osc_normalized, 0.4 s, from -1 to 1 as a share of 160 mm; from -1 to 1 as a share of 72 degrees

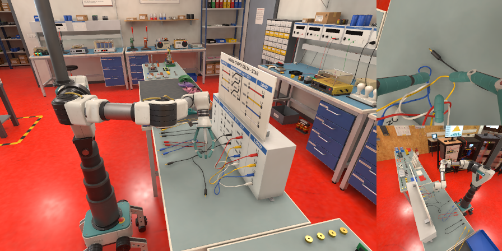R 594 -251 960, -9 -46 -89, 21 86 -46, 34, tips 0 -23 199, 20 12 199, -20 12 200. Base. Camera 270 -1081 1619, 24 85 -48, 96 -28 -1

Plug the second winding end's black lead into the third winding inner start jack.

[0.005, -0.036, -0.020, -0.008, 0.009, -0.034, 0.61, 0.000, 0.000, 0.000, 0.000, 0.000, 0.000, 0.000, 0.000, 0.000, 0.000, 0.000, 0.000]
